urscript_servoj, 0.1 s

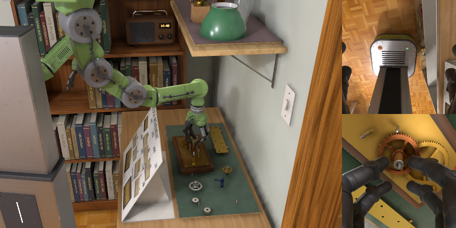R joints 54 10 26 50 148 103 30, 350 -569 80, 0 0 -100, 44 90 0, 20, tips 19 -18 147, 18 18 147, -18 18 146, -18 -18 147. L joints -33 8 32 78 106 164 -132, 457 -44 260, 0 0 -100, 0 -100 0, 126, tips 18 74 147, 18 -74 147, -18 -74 147, -18 74 147. Torso joints 842. Base. Camera -1007 -614 983, 86 10 -50, 11 -99 0
servoj([0.9446, 0.1695, 0.4472, 0.8799, 2.5787, 1.8056, 0.5167]) # right
rq_move(214) # right
set_thumb([0.019, -0.018, 0.147]) # right
set_index([0.018, 0.018, 0.147]) # right
set_middle([-0.018, 0.018, 0.146]) # right
set_ring([-0.018, -0.018, 0.147]) # right
servoj([-0.5677, 0.1424, 0.5536, 1.3644, 1.8468, 2.8601, -2.2978]) # left
rq_move(0) # left
set_thumb([0.018, 0.074, 0.147]) # left
set_index([0.018, -0.074, 0.147]) # left
set_middle([-0.018, -0.074, 0.147]) # left
set_ring([-0.018, 0.074, 0.147]) # left
set_torso([0.842])
set_base([0.000, 0.000, 0.0000])

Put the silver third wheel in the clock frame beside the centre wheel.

servoj([0.9450, 0.1583, 0.4670, 0.8916, 2.5659, 1.8329, 0.5035]) # right
rq_move(213) # right
set_index([0.018, 0.019, 0.147]) # right
set_middle([-0.018, 0.017, 0.146]) # right
set_base([0.000, 0.000, -0.0002])
